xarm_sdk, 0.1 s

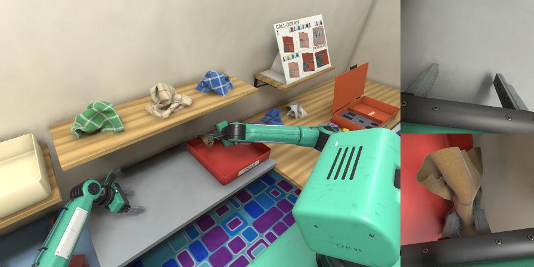R 723 -288 926, 77 -15 -62, 63 3 78, 19. L 645 183 867, 0 -66 -75, -100 -2 1, 90. Base. Camera 65 281 1605, 64 -46 -61, -59 -81 -1
right.set_servo_cartesian([723.3, -287.7, 926.0, 128.4, 6.7, 84.6])
right.set_gripper_position(145)
left.set_servo_cartesian([644.8, 182.7, 866.6, 179.2, -41.4, -88.6])
left.set_gripper_position(695)
base.move(0.0, 0.0, 0.0)

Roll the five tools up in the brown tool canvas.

right.set_servo_cartesian([721.4, -287.4, 917.0, 133.5, 6.5, 85.2])
right.set_gripper_position(93)
left.set_servo_cartesian([644.6, 182.6, 866.7, 179.2, -41.5, -88.6])
base.move(-0.1, -0.1, 0.0)
